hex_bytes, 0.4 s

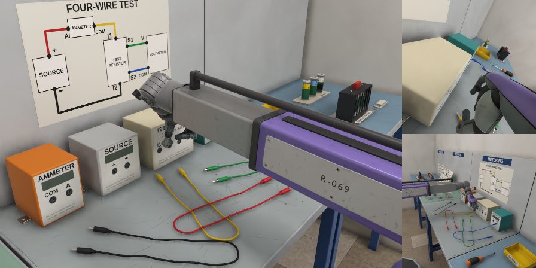R -71 442 954, -15 98 13, 66 0 75, 18, tips 17 22 105, 17 74 106, 7 36 87, -9 32 79, -18 32 70. Base. Camera 532, 0 40 92, 100 0 0

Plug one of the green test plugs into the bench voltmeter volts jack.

75884680F80E7FD7D7CD18008008008008008008008008008008008008008008007FD7FA800
